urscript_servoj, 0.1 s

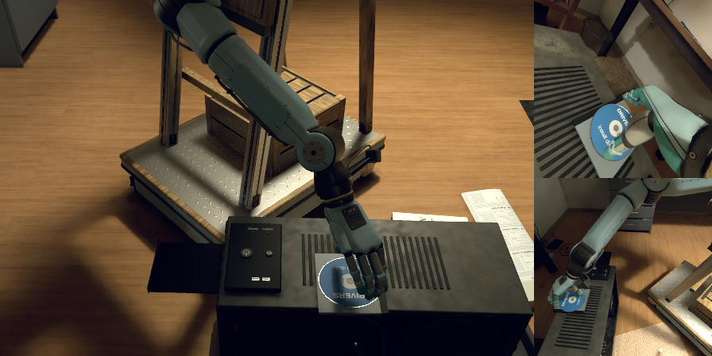R joints -57 88 50 49 92 -27 -139, 455 786 557, 1 6 -100, 21 98 6, 96, tips 15 -12 123, 21 106 124, 4 106 125, -13 107 122, -28 104 102. Torso joints 460. Camera 1060 1170 1367, -52 -55 -65, -73 69 1
servoj([-1.0009, 1.5298, 0.8736, 0.8522, 1.6075, -0.4716, -2.4248])
rq_move(0)
set_thumb([0.015, -0.012, 0.123])
set_index([0.021, 0.106, 0.124])
set_middle([0.004, 0.106, 0.125])
set_ring([-0.013, 0.107, 0.122])
set_little([-0.028, 0.104, 0.102])
set_torso([0.460])

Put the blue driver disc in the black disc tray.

servoj([-1.0008, 1.5255, 0.8721, 0.8581, 1.6050, -0.4726, -2.4180])
